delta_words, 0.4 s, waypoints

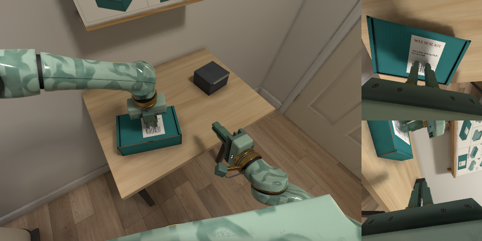R 111 460 291, -45 19 87, -9 -98 17, 6. L -102 507 336, -1 100 1, 98 0 21, 16. Base. Head -10 55. Camera 596, 0 82 57, 100 0 0

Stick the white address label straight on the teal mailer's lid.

R right 0 tipaway 0 open 2 L right 4 down 12 near 21 tipaway 0 B500500500 E500500
